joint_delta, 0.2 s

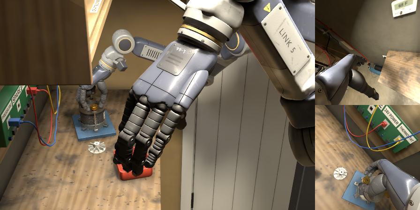R joints 87 50 -60 92 49 -77 -4, 451 -501 976, -1 0 -100, 98 -20 -1, 29, tips 15 25 125, 24 68 125, 7 69 126, -10 40 63, -21 39 59. L joints 23 104 -28 51 33 -109 27, 626 279 1353, 4 -9 -100, -93 -36 -1, 96, tips 15 12 123, 21 -106 124, 4 -106 125, -13 -107 122, -28 -104 102. Torso joints 632. Base. Camera 851 721 1678, -40 -78 -48, -89 46 0

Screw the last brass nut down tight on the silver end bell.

R479555526374714469162495t500505500i499497501m500495500r500500503l500500501 L500500500499500500500500 B500500500
